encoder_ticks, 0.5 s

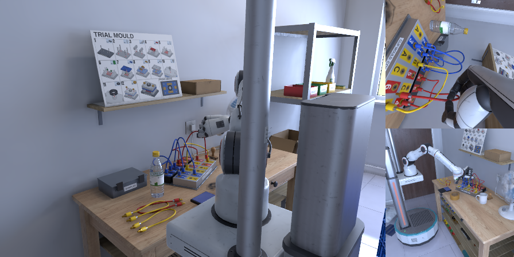R joints 60 58 66 -78 -89 15, 651 -519 207, 86 -23 -46, 29 96 5, 0, tips 25 55 154, 27 74 156, 9 64 89, -15 61 80, -31 59 72. Torso joints 554. Base. Camera -335 634 641, 66 -71 -25, -74 -68 0
2729,2704,2803,1164,1037,2216,0,25,55,154,27,74,156,9,64,89,-15,61,80,-31,59,72,554,0,0,2048

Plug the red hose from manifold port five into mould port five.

2699,2879,2485,1217,736,2456,0,29,84,136,34,45,135,9,64,89,-15,61,79,-30,59,73,554,0,0,2048
